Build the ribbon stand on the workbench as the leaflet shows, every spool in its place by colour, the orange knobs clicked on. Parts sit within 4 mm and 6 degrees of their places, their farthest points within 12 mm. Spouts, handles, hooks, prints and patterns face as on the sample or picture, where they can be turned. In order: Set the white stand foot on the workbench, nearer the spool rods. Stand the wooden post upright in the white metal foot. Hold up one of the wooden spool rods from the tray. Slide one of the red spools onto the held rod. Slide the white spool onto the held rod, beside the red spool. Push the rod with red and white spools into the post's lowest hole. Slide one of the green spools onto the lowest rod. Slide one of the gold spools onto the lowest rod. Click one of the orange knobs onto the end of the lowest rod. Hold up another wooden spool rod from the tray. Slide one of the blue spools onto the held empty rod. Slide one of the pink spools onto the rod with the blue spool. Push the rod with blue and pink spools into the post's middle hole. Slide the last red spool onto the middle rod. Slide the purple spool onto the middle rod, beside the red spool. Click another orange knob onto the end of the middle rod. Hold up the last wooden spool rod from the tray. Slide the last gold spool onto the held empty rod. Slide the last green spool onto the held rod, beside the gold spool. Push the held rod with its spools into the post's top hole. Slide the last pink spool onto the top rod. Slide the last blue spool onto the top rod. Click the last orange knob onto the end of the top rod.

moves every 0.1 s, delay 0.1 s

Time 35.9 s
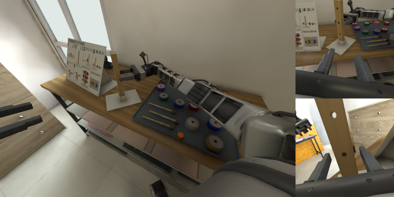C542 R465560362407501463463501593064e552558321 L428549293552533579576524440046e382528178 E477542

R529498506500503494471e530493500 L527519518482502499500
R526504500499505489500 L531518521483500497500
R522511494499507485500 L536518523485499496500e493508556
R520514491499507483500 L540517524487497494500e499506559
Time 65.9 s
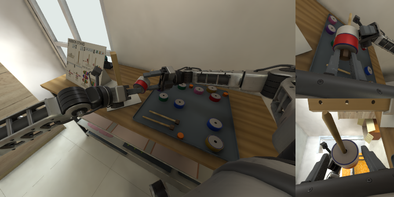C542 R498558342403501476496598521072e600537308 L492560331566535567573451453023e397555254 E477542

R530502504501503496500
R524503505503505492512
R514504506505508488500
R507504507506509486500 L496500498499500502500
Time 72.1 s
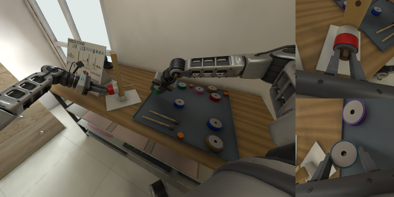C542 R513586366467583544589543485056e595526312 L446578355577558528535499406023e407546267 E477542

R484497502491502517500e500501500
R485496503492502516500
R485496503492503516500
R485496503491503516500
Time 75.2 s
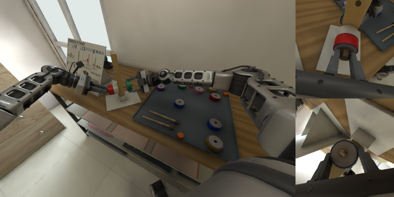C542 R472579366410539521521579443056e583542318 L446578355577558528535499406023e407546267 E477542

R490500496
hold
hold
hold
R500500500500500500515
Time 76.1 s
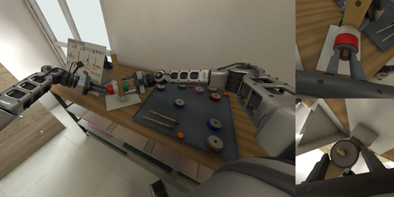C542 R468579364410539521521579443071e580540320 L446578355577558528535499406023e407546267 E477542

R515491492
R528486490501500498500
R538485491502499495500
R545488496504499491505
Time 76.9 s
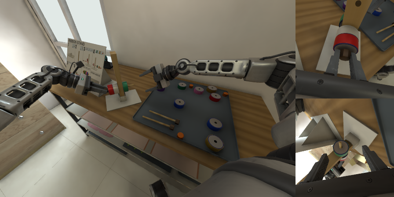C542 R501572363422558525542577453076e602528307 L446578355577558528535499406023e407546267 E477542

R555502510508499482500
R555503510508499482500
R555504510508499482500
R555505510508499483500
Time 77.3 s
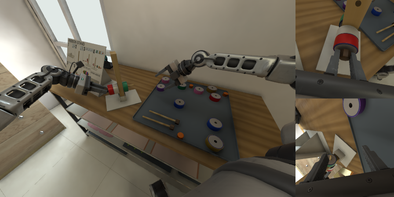C542 R522573366436571530560570462076e608527301 L446578355577558528535499406023e407546267 E477542

R555505510508499483500
R556506510508498482500
R556507510508498482500
R555508510508499482500
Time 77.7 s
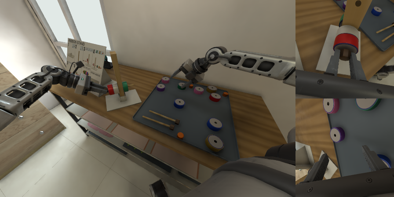C542 R549576371458582539579554472076e615528291 L446578355577558528535499406023e407546267 E477542

R555509510508499483500
R556509510508499483500
R556510510508499482500
R556511510508499482500
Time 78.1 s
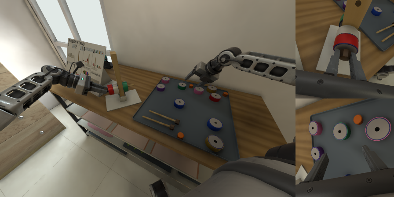C542 R570579375476585548590538478076e618529286 L446578355577558528535499406023e407546267 E477542

R555512510508499483500
R555513509508499483500
R555514509508499483500e504505490
R550513509507499484500e503505492 Le500499500
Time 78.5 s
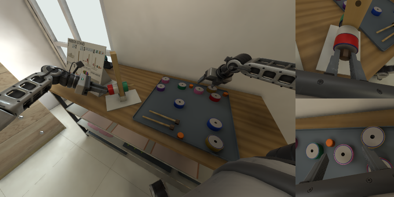C542 R597584380499581559598513484076e621530280 L446578355577558528535499406023e407546267 E477542

R542511507506499487500
R527506506505499491500
R513505501
hold
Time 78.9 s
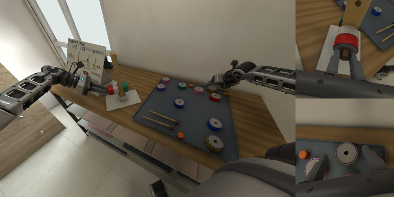C542 R610589382509577564599500486076e622532278 L446579355577558528535499406023e407546267 E477542

R499499500500501500500
hold
hold
R500506501
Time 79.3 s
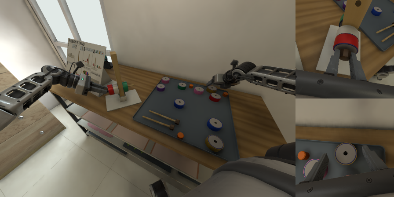C542 R609588382510577564599500485076e622531278 L446579355577558528535499406023e407546267 E477542

R500512502
R500516504
R499517504
R499516503
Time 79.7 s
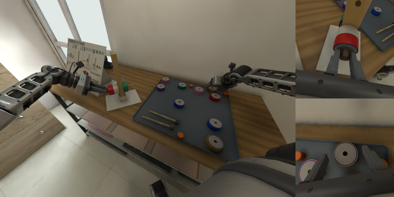C542 R609594383510577564599500485076e620531281 L446579355577558528535499406023e407546267 E477542

R499513503
R500507502
R501502500
hold
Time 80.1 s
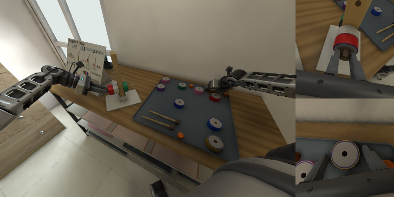C542 R609598384510577564599500485076e620531283 L446579355577558528535499406023e407546267 E477542

R500500500500500500460
R499500500500500500460
R500500500500500500460
R500500500500500500490
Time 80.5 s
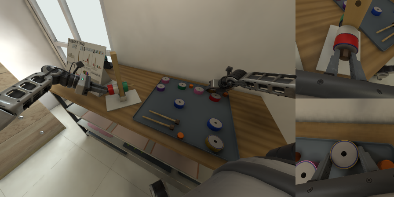C542 R609598384510577564599500485056e620531283 L446579355577558528535499406023e407546267 E477542

R500500500500500500490
R500500500500500500490
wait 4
R500491500
R498481500
R491475499498500503500
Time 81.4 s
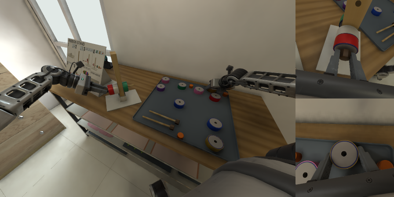C542 R609595384510577564599500485056e620531282 L446579355577558528535499406023e407546267 E477542

R482475498496501506500
R469479497494502510500
R459484496493502514500
R453488495492502516500
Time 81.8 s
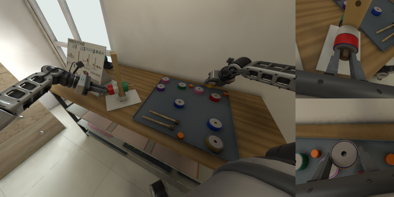C542 R597585382500582557598513482056e620530283 L446579355577558528535499406023e407546267 E477542

R451490495491502516500
R450491495491502516500
R450491495491502516500
R451493495491503517500
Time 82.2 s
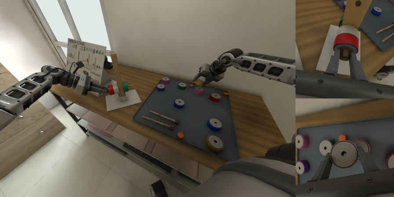C542 R576581380482587546591532476056e616529289 L446579355577558528535499406023e407546267 E477542

R451494495491503517500
R451495495491502516500e490493515 Le500500501
R451494495491502516500
R451494495492503516500
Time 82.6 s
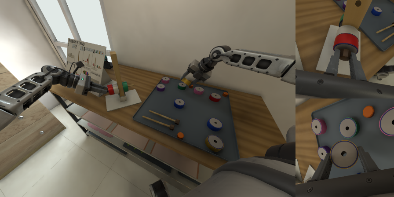C542 R557579378465586537582548468056e613527295 L446578355577558528535499406023e407546267 E477542

R451498494491502516500
R451497495491502517500
R451497496491503517500
R451499495491503516500
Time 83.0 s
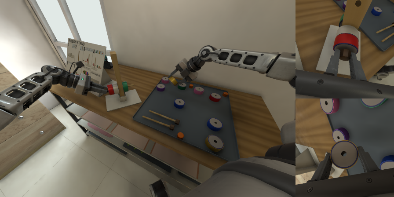C542 R536577376446579528567561458056e608526301 L446578355577558528535499406023e407546267 E477542

R451499495492502516500
R452500495492502517500
R452501496492503517500e484506515
R452502496491503516500e481506516
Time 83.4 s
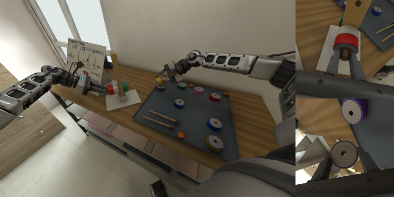C542 R515577374429567521549569447056e601528308 L446579355577558528535499406023e407546267 E477542

R452502496491502516500
R454504495492502515500
R458504495493502514500
R466502495495502510500
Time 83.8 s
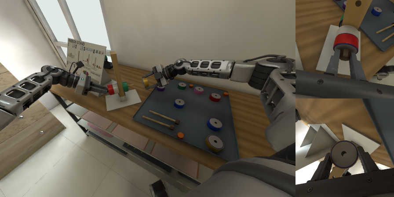C542 R495579372416551516531571436056e593533314 L446578355577558528535499406023e407546267 E477542

R476501496497501506500
R488500497
hold
hold
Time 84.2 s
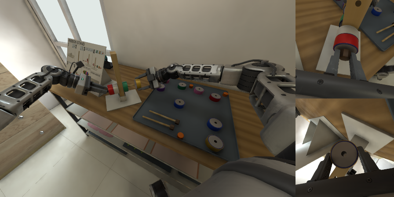C542 R486579371412545515525570433056e587537317 L446578355577558528535499406023e407546267 E477542

hold
R497500499
R494500498
R490500496
R488499496
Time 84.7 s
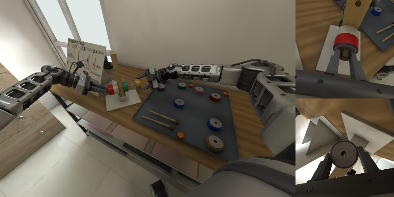C542 R485579370412545515525570433056e587537317 L446578355577558528535499406023e407546267 E477542

R484499495
R482500494
R483500493
R487500494
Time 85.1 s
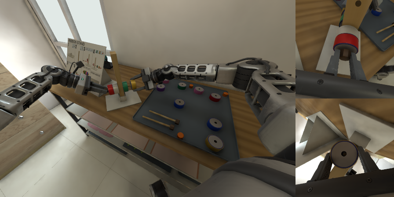C542 R478579368412545515525570433056e583536319 L446578355577558528535499406023e407546267 E477542

R493500497
hold
hold
hold
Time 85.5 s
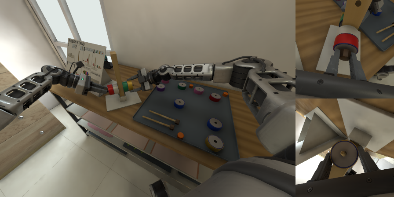C542 R475579367412545515525570433056e581535320 L446578355577558528535499406023e407546267 E477542

R500500500500500500515
hold
hold
hold
R505496498
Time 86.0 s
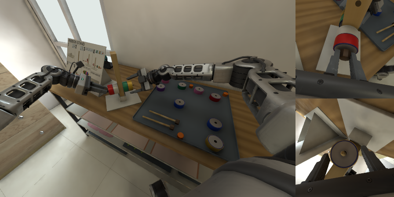C542 R475579367412545515525570433071e581535320 L446578355577558528535499406023e407546267 E477542

R514489494
R525485493501500499500
R533486494503499496500
R537492498505496492467
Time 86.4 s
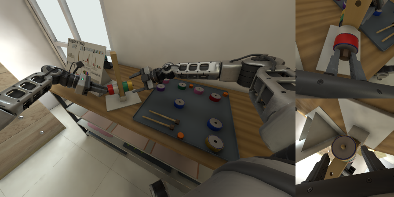C542 R482575365413546516526571434071e590531316 L446578355577558528535499406023e407546267 E477542

R538501504507495488500
R539507509508494486500
R539509511509493485500
R539509512509493485500
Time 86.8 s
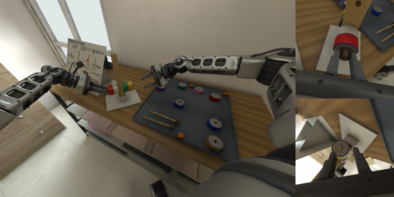C542 R499575367421559515543571445038e596527312 L446578355577558528535499406023e407546267 E477542

R539509512510494485500
R540509512510494484500
R540508513509494484500
R540508513509493485500
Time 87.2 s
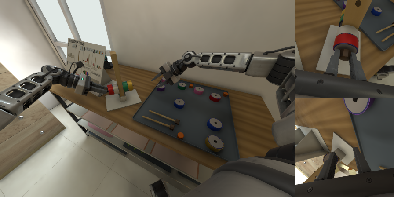C542 R514578371433572517561567458038e599526309 L446578355577558528535499406023e407546267 E477542

R539508512509493485500
R539508512510494485500e506494494
R540507513510494485500
R540507513510494484500
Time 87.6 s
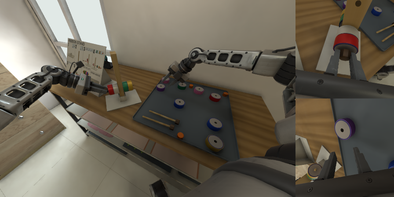C542 R531582376448583522579556474038e602524307 L446578355577558528535499406023e407546267 E477542

R540508513509494484500
R540507513509494485500
R540507513510493485500
R540507512510493485500
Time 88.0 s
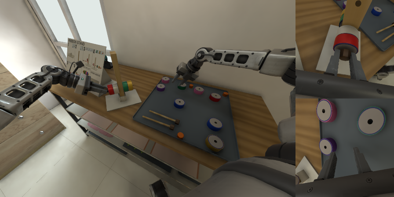C542 R550585383468589531592537491038e605524304 L446578355577558528535499406023e407546267 E477542

R540506513510494485500
R540506513509494485500
R540506513509494485500
R536505512509494486500
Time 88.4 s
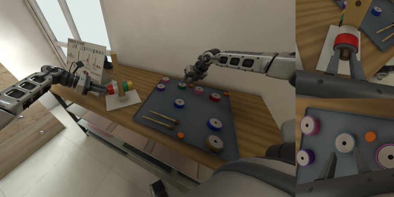C542 R568588388484590541599516504038e608525301 L446578355577558528535499406023e407546267 E477542

R530504510508495488500
R520502507505497492500
R509501503
Re499495500
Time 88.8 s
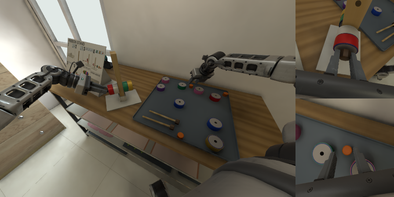C542 R579589392494587549599500511038e609526300 L446578355576558528535499406023e407546267 E477542

hold
hold
R499500500500500500500
R499503501
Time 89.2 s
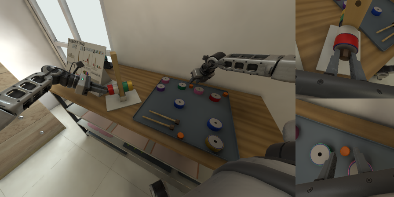C542 R579589392494587549599500511038e609525300 L446579355576558528535499406023e407546267 E477542

R499508502
R499513502
R499516503
R499517503
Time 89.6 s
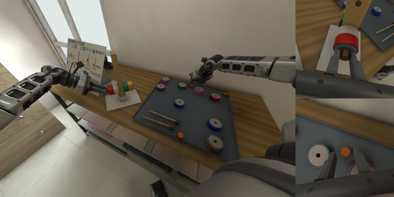C542 R578594393494587549599500511038e607526301 L446579355577558528535499406023e407546267 E477542

R499515502
R500510501
hold
hold
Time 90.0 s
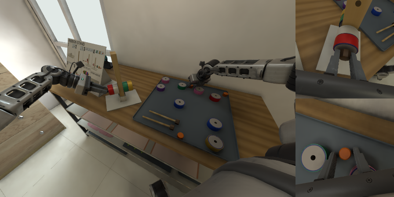C542 R578599393494587549599500511038e606527303 L446579355577558528535499406023e407546267 E477542

R500500500500500500462
hold
hold
hold
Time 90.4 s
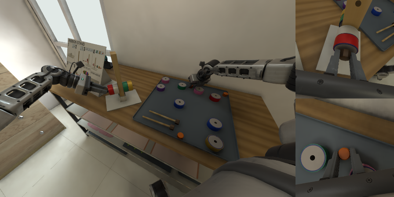C542 R578599393494587549599500511024e606527303 L446579355577558528535499406023e407546267 E477542

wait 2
R499490500
R498480500
R494476498497502502500
R487478496494504504500
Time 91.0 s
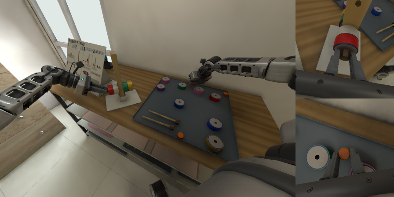C542 R578593393494587549599500511024e607526302 L446579355576558528535499406023e407546267 E477542

R478486494491506507500
R471494492489507510500
R468498491487508511500
R467498491486509511500
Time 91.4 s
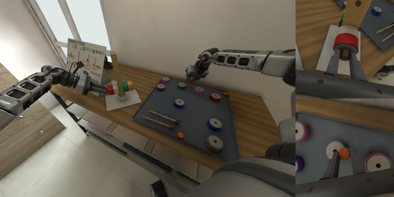C542 R568588390488592537599513500024e604524305 L446579355577558528535499406023e407546267 E477542

R467498491486509511500
R467498491486508511500
R467498490486508511500
R466497491487509511500
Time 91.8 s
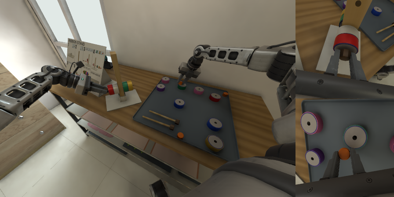C542 R553587386476595520595527484024e598523310 L446579355577558528535499406023e407546267 E477542

R467497491487509511500e485498510
R467497491486509511500
R467496491486509511500
R466497491487508511500
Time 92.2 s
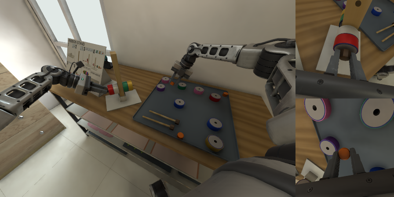C542 R537586382461592503585537462024e589524316 L446578355577558528535499406023e407546267 E477542

R467496492487508511500
R467496492486509511500
R467496492486509511500
R466496492487509511500
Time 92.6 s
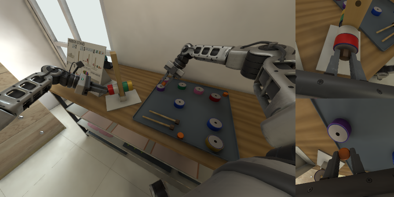C542 R525584379448585492574540446024e585525318 L446578355577558528535499406023e407546267 E477542

R466495492487509512500
R467495492487509512500
R467495493486508511500
R467495493486508511500
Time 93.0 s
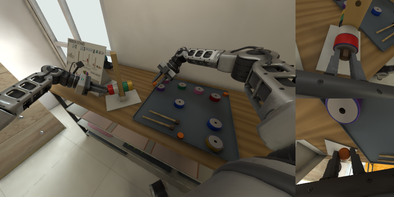C542 R510582375433572485559539429024e580529321 L446578355577558528535499406023e407546267 E477542

R467495493487509511500
R468494493487509511500
R468494493487508510500
R469495493488507509500
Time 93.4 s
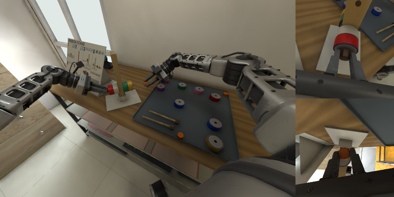C542 R494580372419555481541530414024e575535322 L446578355577558528535499406023e407546267 E477542

R474497494492506507500
R480498495496504505500
R489498497498501502500
hold
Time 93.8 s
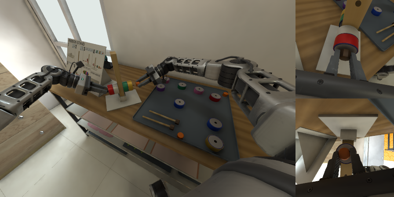C542 R486579370414547482534526409024e574537323 L446578355577558528535499406023e407546267 E477542

R500500500500500500500
R501501500
Re500496500
hold
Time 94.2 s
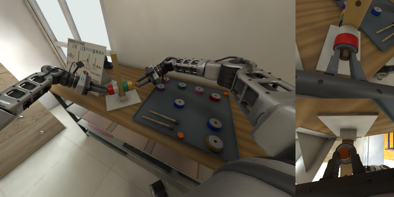C542 R486579370414547481534525409024e573537323 L446579355576558528535499406023e407546267 E477542

hold
R498500499
R495500499500500499500
R492500498
